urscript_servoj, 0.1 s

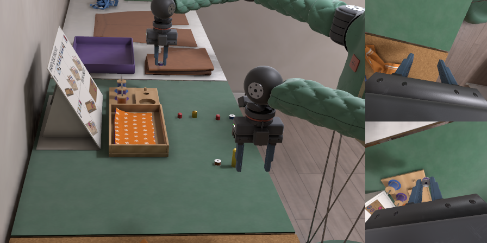R joints 96 72 -96 109 92 -89 -46, 700 -474 119, 0 0 -100, -99 12 0, 19. L joints 99 73 -92 117 -85 94 -52, 649 428 183, 0 0 -100, -99 11 0, 59. Torso joints 572. Camera 1134 1622 891, -22 -88 -43, -97 22 6
servoj([1.6797, 1.2561, -1.6787, 1.9050, 1.5991, -1.5523, -0.8060]) # right
rq_move(210) # right
servoj([1.7354, 1.2792, -1.6115, 2.0494, -1.4791, 1.6446, -0.9110]) # left
rq_move(118) # left
set_torso([0.572])

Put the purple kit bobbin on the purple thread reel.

servoj([1.6671, 1.1905, -1.6661, 1.8478, 1.5993, -1.5493, -0.7974]) # right
rq_move(224) # right
